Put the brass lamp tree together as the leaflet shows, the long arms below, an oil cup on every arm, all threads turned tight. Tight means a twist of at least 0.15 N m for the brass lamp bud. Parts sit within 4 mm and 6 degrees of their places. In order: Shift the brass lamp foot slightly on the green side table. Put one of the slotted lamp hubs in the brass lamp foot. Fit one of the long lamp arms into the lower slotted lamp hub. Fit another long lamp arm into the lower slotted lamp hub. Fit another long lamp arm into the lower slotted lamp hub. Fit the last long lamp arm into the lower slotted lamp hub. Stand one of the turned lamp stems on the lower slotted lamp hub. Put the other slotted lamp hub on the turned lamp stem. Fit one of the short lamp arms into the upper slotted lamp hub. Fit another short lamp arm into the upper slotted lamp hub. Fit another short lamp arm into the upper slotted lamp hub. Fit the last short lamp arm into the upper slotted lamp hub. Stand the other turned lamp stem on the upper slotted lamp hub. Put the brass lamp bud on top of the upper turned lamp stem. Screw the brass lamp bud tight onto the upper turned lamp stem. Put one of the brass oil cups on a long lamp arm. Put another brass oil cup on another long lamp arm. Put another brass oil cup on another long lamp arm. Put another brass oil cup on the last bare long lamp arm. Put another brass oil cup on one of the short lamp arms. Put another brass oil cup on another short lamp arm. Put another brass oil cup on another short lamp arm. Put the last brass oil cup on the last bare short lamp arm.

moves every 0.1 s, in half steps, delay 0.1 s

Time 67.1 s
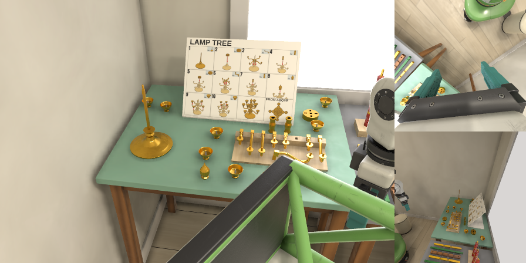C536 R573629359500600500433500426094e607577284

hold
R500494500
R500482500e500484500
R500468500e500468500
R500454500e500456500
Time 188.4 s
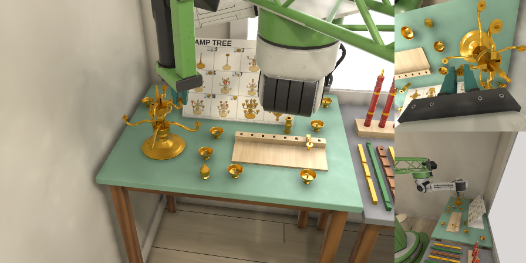C536 R482647489499600501402499518020e563572489

hold
hold
hold
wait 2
R501484498
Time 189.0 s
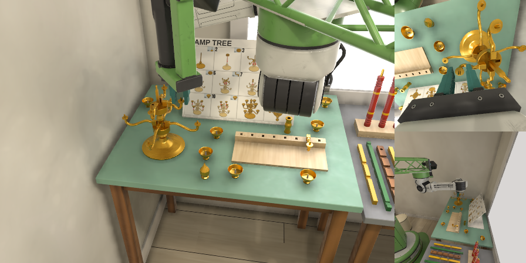C536 R482647489500600502402500518029e563572489

R504468498
R512450497500504500500
R531446495500510500500
R567462489500520500500
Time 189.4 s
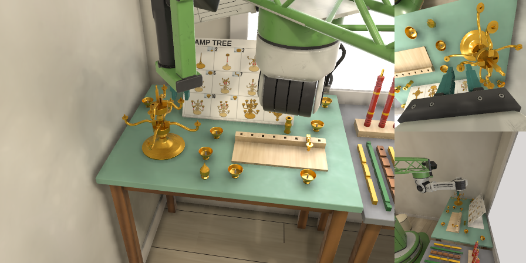C536 R483641488500600502402500519029e564568489

R604486486500528500503
R623510483499536502500
R626524482499544502500
R626534482499554502500
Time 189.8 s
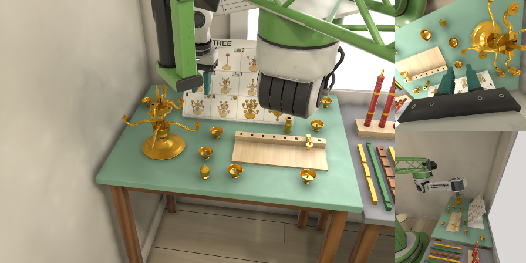C536 R502637486499600502407499537029e583564481

R623536483500560500500
R623540483500568500500
R623542483500572500500
R623544483502574501500
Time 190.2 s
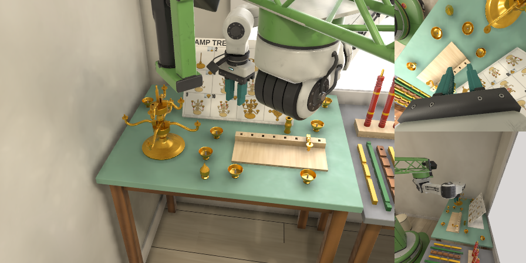C536 R527645482499600502431498572032e606566465

R622544481502574501500
R622544481502570501500
R622544481500562500500
R620546480500552500500
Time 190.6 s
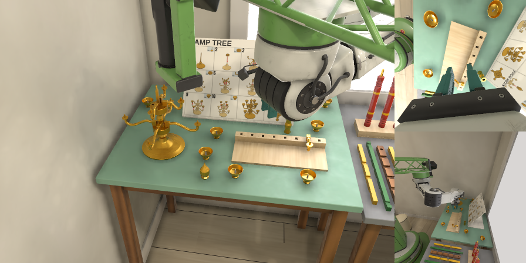C536 R553654478499600503477497597032e624569443

R616550480500544500500
R602558482503536500500
R582562485501526498500
R550558492500516500500
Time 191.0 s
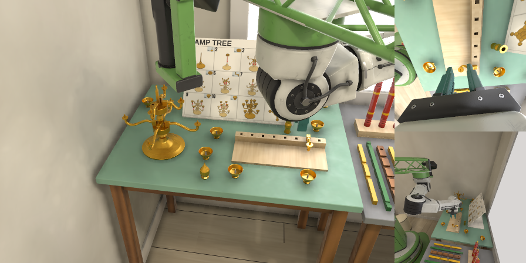C536 R576665474500600504510496599032e633574421

R524546497500510500500
R506528499
hold
R500500500
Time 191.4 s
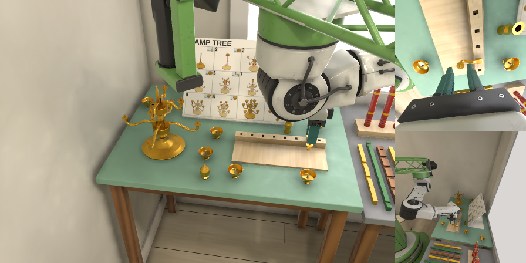C536 R583675473500600504519496598032e634580417

hold
hold
R499516502
R500532503501502498500
R500538503
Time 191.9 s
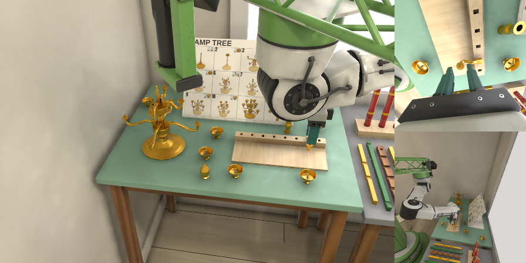C536 R583676473501600504519496598032e634580417

R500530500
R500518500
hold
hold
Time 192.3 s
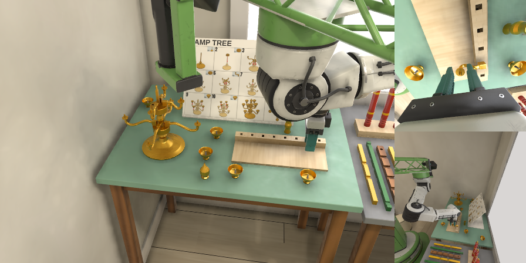C536 R583683473501600504520496598032e634585419

R500500500500500500468
Re501508496
hold
R501498498
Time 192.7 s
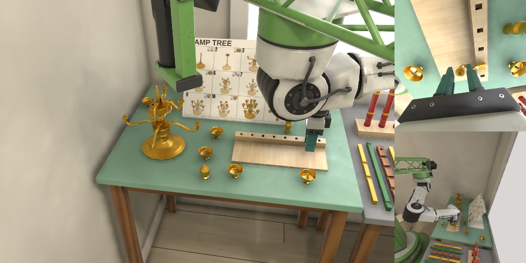C536 R583683473501600504520496598026e634585419

hold
hold
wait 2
R498486499
R498470499
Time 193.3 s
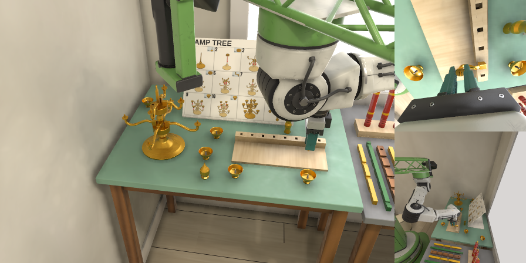C536 R583683473501600504520496598020e634586418

R496458499500502500500
R488454499500506500500
R463448503500516500500
R433444508500528500500
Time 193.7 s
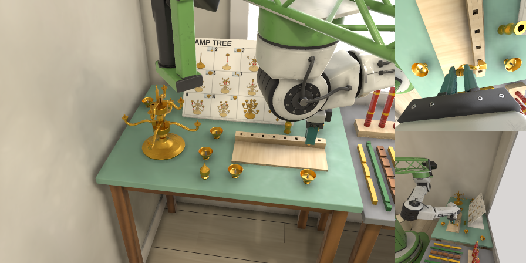C536 R582675473501600504522496598020e634581418

R402446516499542502500
R384450520499554502500
R376454522499566502500
R375456523499576502500
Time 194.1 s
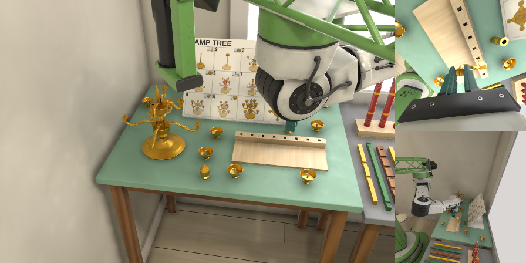C536 R564664476502600503548496588020e629578433

R377458527499584502500
R376460532499586502500
R375460533499584502500
R377458535500580503500
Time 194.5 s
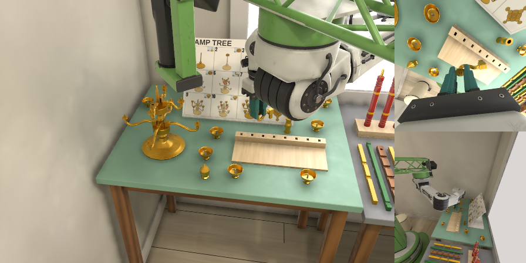C536 R538656482502600501588498548020e615579459

R380456540500568503500
R382454544500558503500
R381454545502546501500
R381452545502534501500
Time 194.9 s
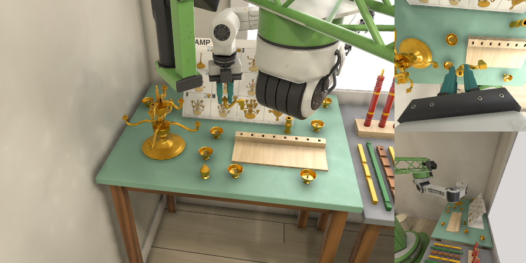C536 R513647490501600499600499500020e594577477

R383452546502520501500
R385450548502512501500
R384452545
R382454541
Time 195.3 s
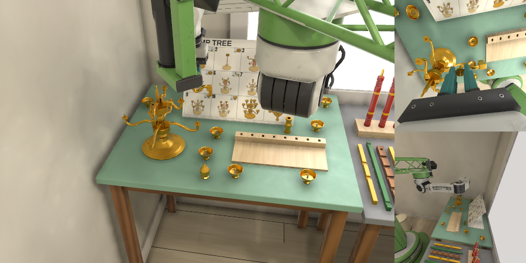C536 R489637500500600499598500482020e570572488

R379460534
R375466523
R374482501
R381502474
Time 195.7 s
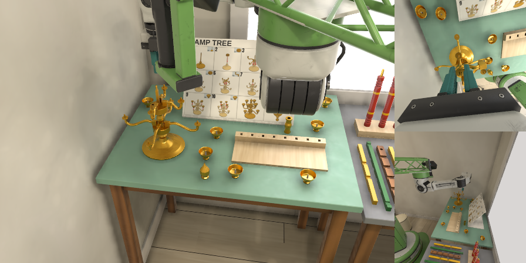C536 R464629507500600499598499481020e545569491

R410532450e420526494
R445554439
R483558451
R507544473
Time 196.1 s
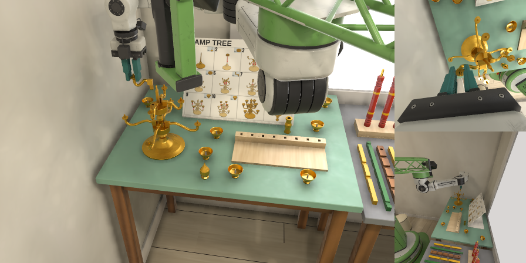C536 R445634499500600500598500481020e527573490

R514524490
R507508497
hold
hold
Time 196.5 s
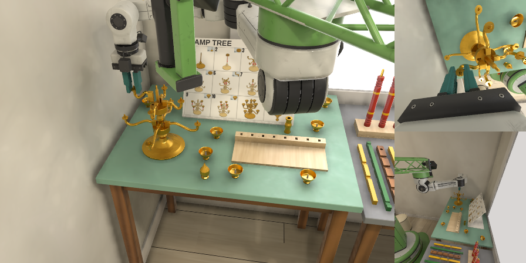C536 R445640495500600500598500481020e528576491

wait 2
R500508500497500500500
R500518500496502499500
R500516500
hold
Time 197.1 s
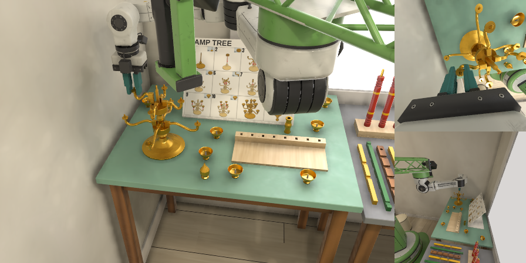C536 R446642495500600498598500481020e528578491

hold
R502504501
R502512501
R502516501
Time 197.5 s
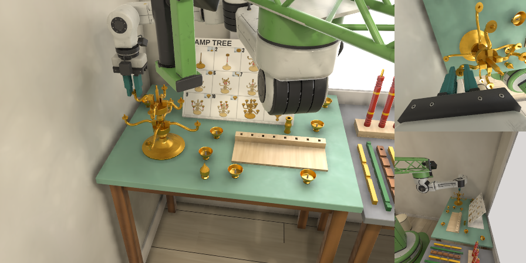C536 R446643495500600498598499481020e528578491

R500516500
R500514500
R500512500
R500506500
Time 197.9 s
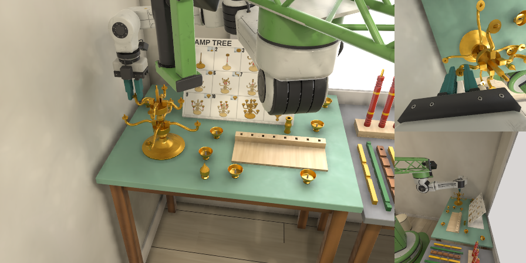C536 R446647495500600498598499480020e528580491

hold
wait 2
R501498498500498500510
R501498498500498500509
hold
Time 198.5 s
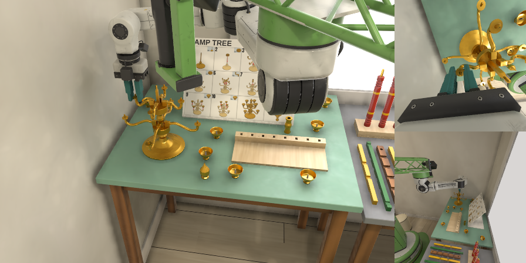C536 R446647495500600498598499481020e527581491

hold
R500500500
hold
hold
hold
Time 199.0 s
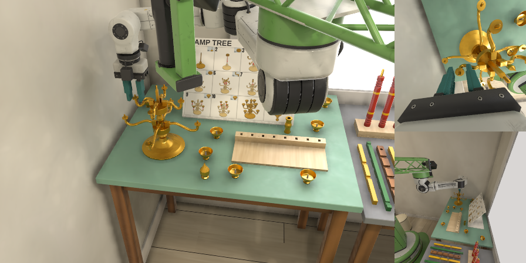C536 R446647495500600498598499481029e527581491

R500482500
R502464501
R513446512
R533442526
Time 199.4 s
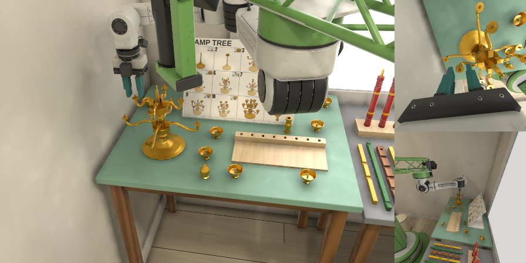C536 R446643496500600498598499481029e528579491

R564452548
R591474565
R611496575500502500500
R616508571500502500509
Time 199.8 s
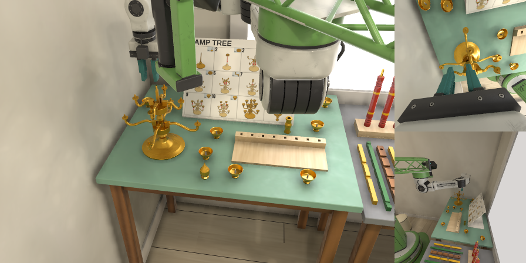C536 R461635507500600498598499481029e539574492

R618518565
R620526559
R623532551
R623536544503500500500
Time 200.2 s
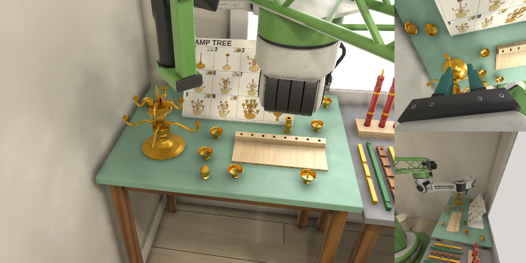C536 R485639520500600498598500480038e560575491

R625538535
R627542525
R628544513
R629544506e595526453
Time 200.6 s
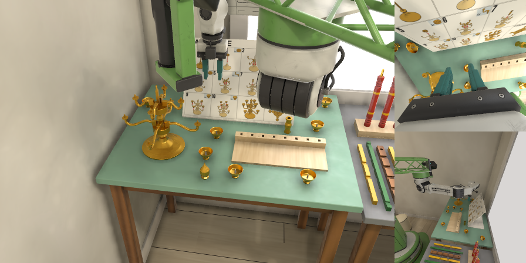C536 R512648526500600499598500480038e579579485

R628542493e595528447
R628542483500502500500
R626540472
R626542462
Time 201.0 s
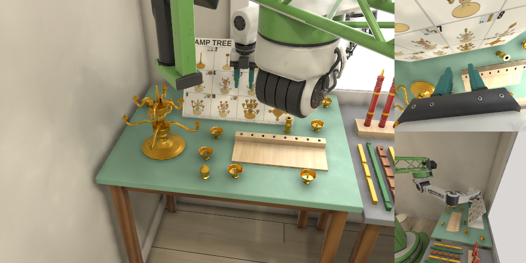C536 R538657524500600499598500480038e599584474

R623540453
R618542449
R606548448
R588554453
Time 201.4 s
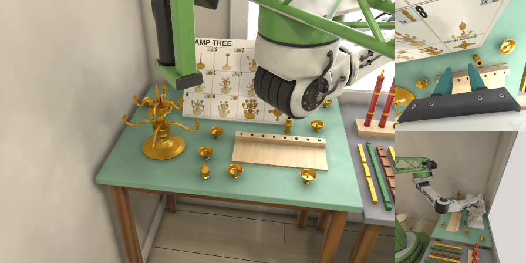C536 R563665514500600500598500480038e616588457

R559556466
R529548484
R509528494
hold
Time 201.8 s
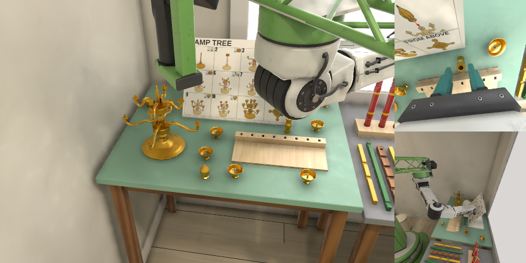C536 R574676508500600499598500480038e623593447

hold
hold
R500512503501500498500
R500526503
R500536500
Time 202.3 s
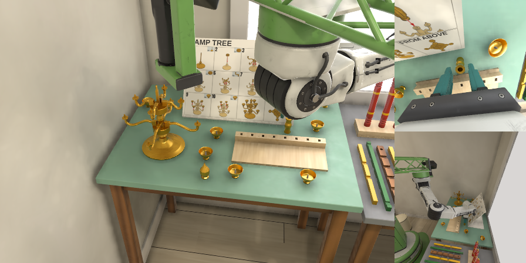C536 R574678509500600500598500480038e623594447

R500536500
R500534500
R500524500
R498512499
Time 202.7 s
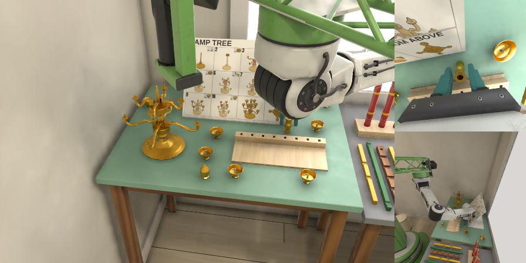C536 R574685509500600500598500480038e621598447

hold
R500500500
R500500500500502500462
hold
hold
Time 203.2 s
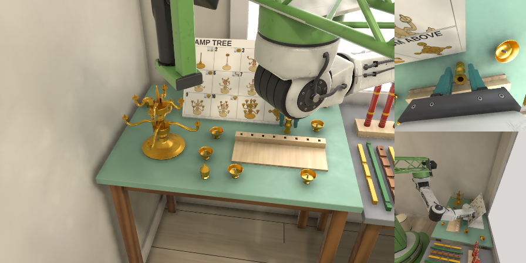C536 R574686509500600500598500479038e621599448

hold
hold
hold
hold
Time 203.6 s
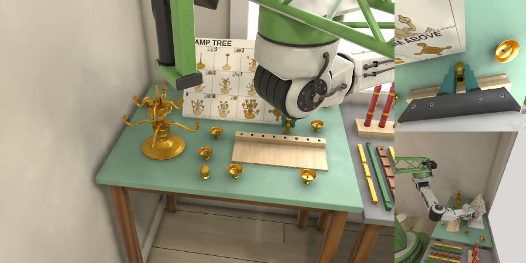C536 R574687509500600500598500479022e621599448

hold
R500482500
R496464499
R480440500
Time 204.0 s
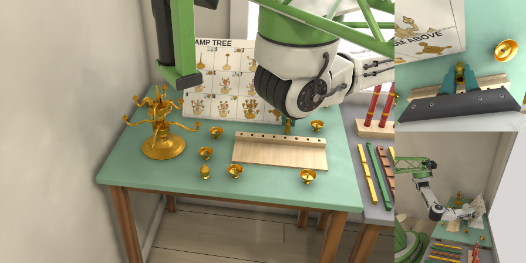C536 R574684509500600500598500479022e621598448

R457426501
R428418500
R408420498e474468543
R395424496e460470555
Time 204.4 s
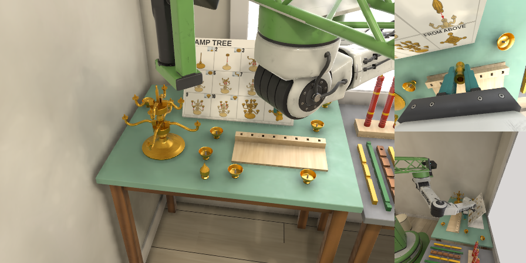C536 R563669509500600500598500479022e620590451

R390428492
R388428491
R389432487
R388430484
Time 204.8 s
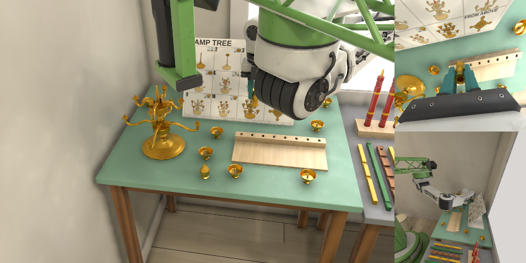C536 R540655507501600500598499479022e611583463

R389430480
R390432478
R389432477
R388434474
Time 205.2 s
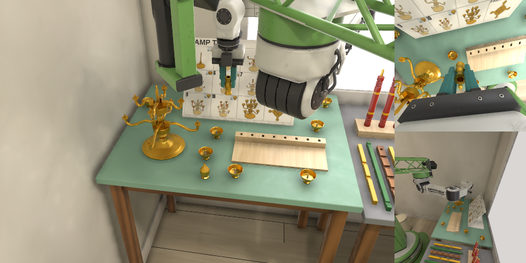C536 R517640503501600500598499479022e597575475

R389436472
R389438472
R387438473
R385442472
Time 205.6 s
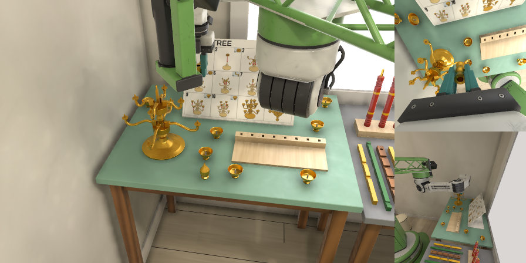C536 R494627498501600500598499479022e578567484

R383450470
R387468473
R397488475
R431514483e434516509
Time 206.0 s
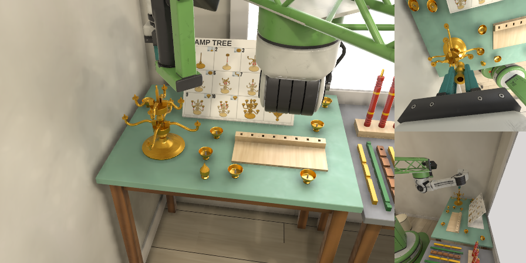C536 R470619492501600500598499479022e555561489

R467530491
R491526499
hold
hold
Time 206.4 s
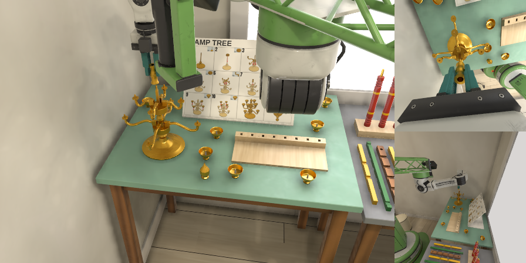C536 R463623491501600500598499479022e546564490

hold
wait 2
R504506505502500501500
R505514511
R504518508
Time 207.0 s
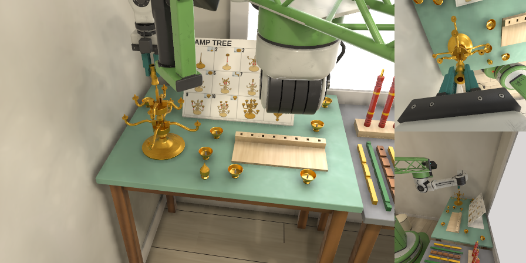C536 R464624491500600500598500479022e546565490

R500518503
R500518500
R500518500
R501520498
